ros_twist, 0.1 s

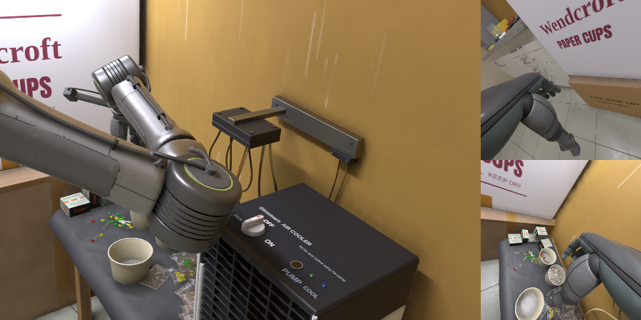R 466 -459 265, 1 1 -100, 100 0 1, 58, tips 18 3 148, 18 105 149, 7 52 89, -12 48 78, -25 47 71. L 448 407 298, 0 0 -100, -100 0 0, 114, tips 18 13 147, 25 -124 148, 5 -125 149, -15 -125 145, -33 -123 122. Camera -507 -772 807, 88 7 -46, 13 -99 9

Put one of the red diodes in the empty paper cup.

right_twist: {linear: {x: 0.089, y: 0.087, z: -0.108}, angular: {x: 0.06, y: -0.07, z: -0.03}}
right_gripper: {position: 0.044}
right_thumb: {thumb_x: 0.000, thumb_y: 0.031, thumb_z: -0.025}
right_index: {index_x: 0.001, index_y: -0.033, index_z: -0.063}
right_middle: {middle_x: 0.000, middle_y: 0.000, middle_z: 0.000}
right_ring: {ring_x: 0.000, ring_y: 0.000, ring_z: 0.000}
right_little: {little_x: 0.000, little_y: 0.000, little_z: 0.000}
left_twist: {linear: {x: 0.000, y: 0.000, z: 0.000}, angular: {x: 0.00, y: 0.00, z: 0.00}}
left_gripper: {position: 0.114}
left_thumb: {thumb_x: 0.000, thumb_y: 0.000, thumb_z: 0.000}
left_index: {index_x: 0.000, index_y: 0.000, index_z: 0.000}
left_middle: {middle_x: 0.000, middle_y: 0.000, middle_z: 0.000}
left_ring: {ring_x: 0.000, ring_y: 0.000, ring_z: 0.000}
left_little: {little_x: 0.000, little_y: 0.000, little_z: 0.000}
